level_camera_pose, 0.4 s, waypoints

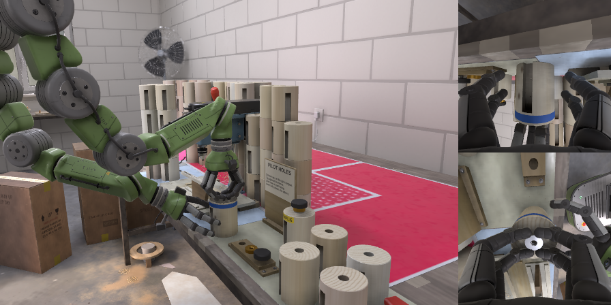R -27 363 1008, 0 100 0, -91 0 -42, 2, tips 18 -11 130, 18 7 130, -18 8 130, -18 -9 131. L -65 423 1000, 86 49 15, -17 -1 99, 98, tips 19 57 146, 18 -57 147, -18 -57 147, -18 57 147. Base. Camera 466, -1 22 98, 100 2 0
R493591502500600500409500458002t500500500i500500500m500500500r500500500 L484606500586549515483499599098t500500500i500500500m500500500r500500500 B500500500

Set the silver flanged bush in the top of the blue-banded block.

R493587503498600504409500460002t500501500i500502500m500501500r500499500 L484606500586549515483499599099r500501500
